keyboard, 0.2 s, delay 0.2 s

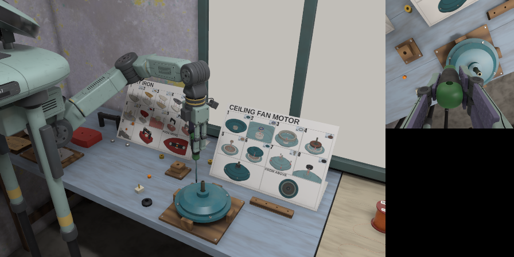R 2 563 952, 0 100 0, 54 0 -84, 31. Base. Camera 1569, -1 47 88, 100 2 0

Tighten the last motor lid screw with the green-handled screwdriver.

> q24 x9
